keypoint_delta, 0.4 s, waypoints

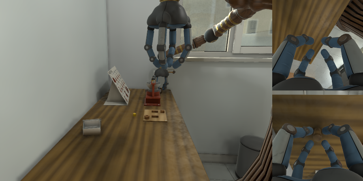R 227 368 1586, 0 100 0, -76 0 -65, 41, tips 0 -30 179, 30 0 179, 0 30 179, -30 0 179. L 100 53 586, 0 100 0, 42 0 91, 36, tips 0 28 179, 27 0 179, 0 -27 179, -27 0 179. Base. Camera 420, 0 24 97, 100 0 0

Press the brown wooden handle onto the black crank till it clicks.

R500500500493499496506500507t500504500i494500500m500496500r505500500 L500500500498500496502500504t500499500i500500500m500500500r500500500 B500500500
